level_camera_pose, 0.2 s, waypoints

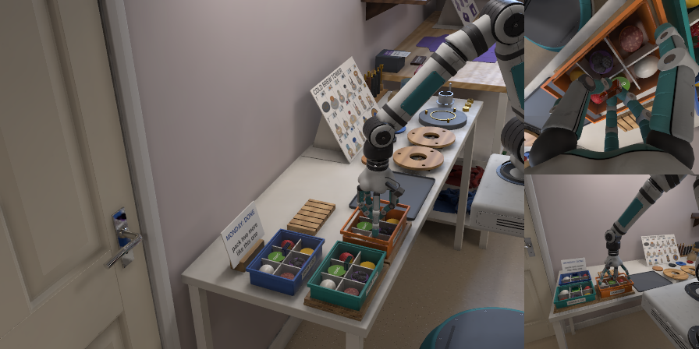R 267 896 1423, 0 100 0, -88 0 47, 8, tips 0 -12 146, 89 -29 145, 7 10 146, -7 10 146, -89 -29 145. Base. Camera 988, -3 47 88, 100 6 0
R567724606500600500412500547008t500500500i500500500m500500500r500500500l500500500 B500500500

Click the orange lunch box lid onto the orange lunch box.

R567726606500600500412500547000t500522485m493482488r506482488
